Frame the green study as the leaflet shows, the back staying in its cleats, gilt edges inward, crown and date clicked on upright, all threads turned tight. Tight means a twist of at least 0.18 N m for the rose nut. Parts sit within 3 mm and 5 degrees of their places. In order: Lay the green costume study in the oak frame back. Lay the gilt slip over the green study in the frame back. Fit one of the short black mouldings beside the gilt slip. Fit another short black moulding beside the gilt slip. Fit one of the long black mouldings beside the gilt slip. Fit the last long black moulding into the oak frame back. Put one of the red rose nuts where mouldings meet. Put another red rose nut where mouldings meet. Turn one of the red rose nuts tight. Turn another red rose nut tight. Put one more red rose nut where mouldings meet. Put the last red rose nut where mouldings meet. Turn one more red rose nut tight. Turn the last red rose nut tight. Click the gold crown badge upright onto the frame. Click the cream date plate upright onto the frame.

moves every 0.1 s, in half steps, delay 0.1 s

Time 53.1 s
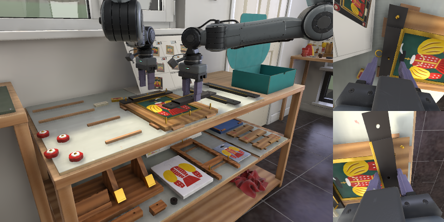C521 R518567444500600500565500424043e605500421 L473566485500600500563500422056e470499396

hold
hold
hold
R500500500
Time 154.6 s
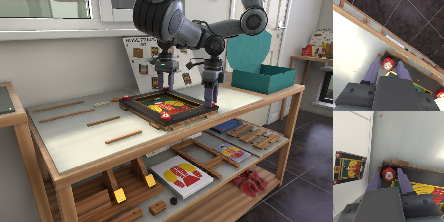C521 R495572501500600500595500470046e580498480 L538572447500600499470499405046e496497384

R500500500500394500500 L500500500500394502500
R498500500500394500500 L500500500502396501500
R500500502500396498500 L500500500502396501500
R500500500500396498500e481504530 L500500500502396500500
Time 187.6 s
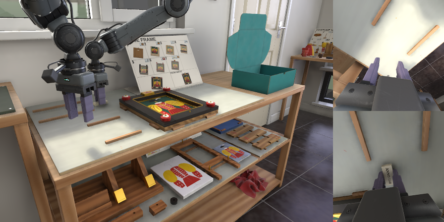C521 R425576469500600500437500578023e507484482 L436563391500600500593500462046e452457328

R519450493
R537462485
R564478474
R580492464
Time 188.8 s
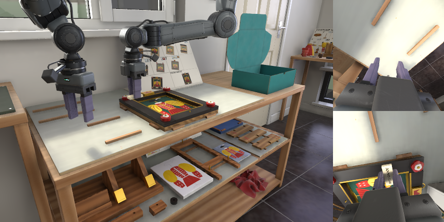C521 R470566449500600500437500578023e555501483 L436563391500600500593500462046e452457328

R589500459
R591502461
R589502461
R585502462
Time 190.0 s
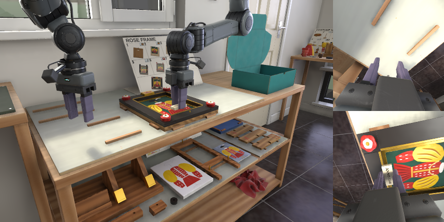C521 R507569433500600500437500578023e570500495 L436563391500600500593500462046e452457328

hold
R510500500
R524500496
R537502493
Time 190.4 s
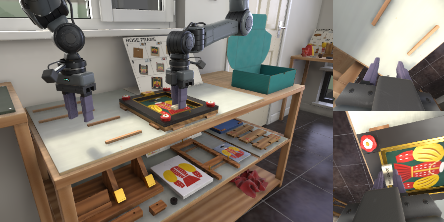C521 R508569432500600500438500578023e571499497 L436563391500600500593500462046e452457328

R542502494
R534502496
R520504497
R508506498
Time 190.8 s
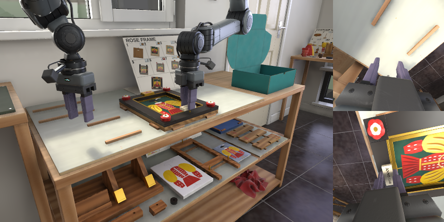C521 R516570431500600500438500578023e572498501 L436563391500600500593500462046e452457328

R501506498
R500508498
R500510500
R500508502
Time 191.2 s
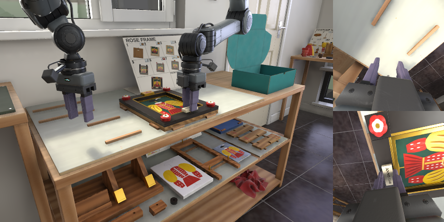C521 R517571431500600500438500578023e572499501 L436563391500600500593500462046e452457328

R500506500
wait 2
R500506500
R500510500
R500514500
R500520500
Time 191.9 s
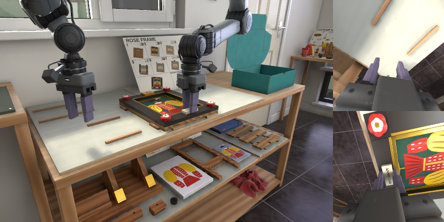C521 R517572431500600500438500578023e571498500 L436563391500600500593500462046e452457328

hold
R500520502
hold
hold
hold
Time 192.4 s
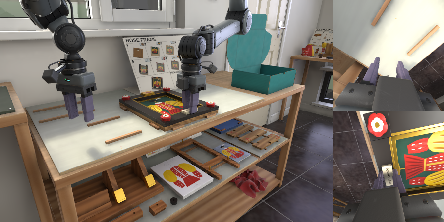C521 R517573431500600500438500578023e571499500 L436563391500600500593500462046e452457328

R500512502
R500508502
R500502502
R500496502
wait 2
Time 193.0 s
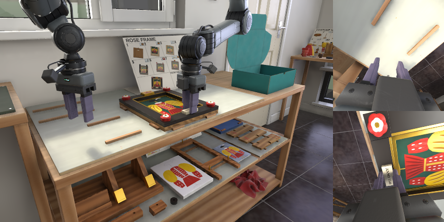C521 R517573431500600500438500578023e572499501 L436563391500600500593500462046e452457328

hold
R500498500
R500500500500500500515
hold
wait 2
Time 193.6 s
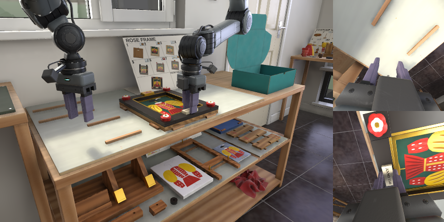C521 R517573431500600500438500578036e572499500 L436563391500600500593500462046e452457328

hold
hold
R500492500
R500480500
R502462500
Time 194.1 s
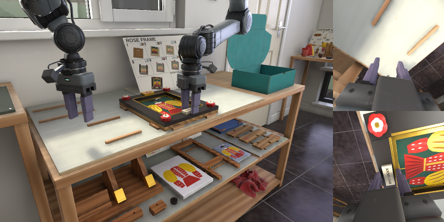C521 R517571431500600500438500578038e572498501 L436563391500600500593500462046e452457328

R506448501500500500517
R521442495
R538444488500500500540
R558448484500500500540
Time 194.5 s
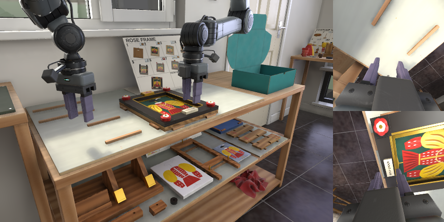C521 R520560430499600500438500578038e573497504 L436563391500600500593500462046e452457328

R566454482500500500540e483494531
R554468485501500498540e481496521
R536480489501500498534e488498509
R517490494
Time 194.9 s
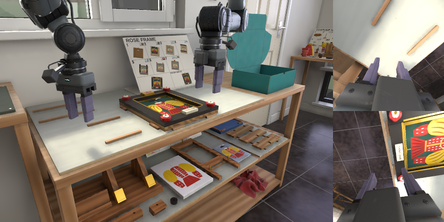C521 R532551426500600500438500578081e570496509 L436563391500600500593500462046e452457328

R506498499
hold
hold
hold
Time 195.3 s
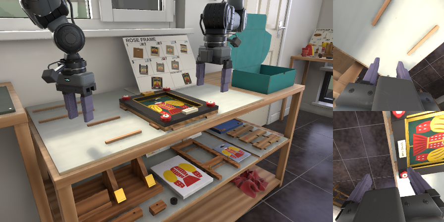C521 R533550426500600500438500578094e570496509 L436563391500600500593500462046e452457328

hold
hold
hold
hold
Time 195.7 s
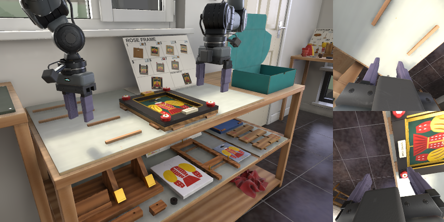C521 R533550426500600500438500578094e570496509 L436563391500600500593500462046e452457328

hold
hold
hold
hold
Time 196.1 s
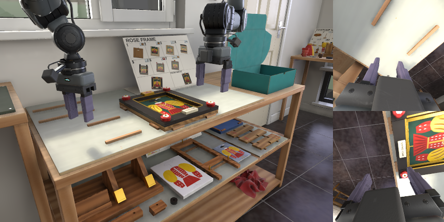C521 R533550426500600500438500578094e570496509 L436563391500600500593500462046e452457328

done
